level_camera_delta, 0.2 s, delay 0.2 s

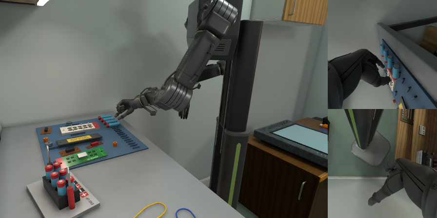R 147 421 1277, 2 80 60, -6 60 -80, 81, tips 13 -10 103, 18 89 104, 3 90 105, -11 90 102, -24 88 86. L -208 373 1007, -69 57 -45, 54 0 -84, 16, tips 12 -19 104, 13 -59 105, 6 -37 63, -8 -34 56, -18 -33 50. Base. Camera 1285, 1 31 95, 100 -3 0

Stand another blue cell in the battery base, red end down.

R500500500500500500500t500500500 L502524499501501499499t500500500i500500500m500500499r500500500l500500500 B500500500
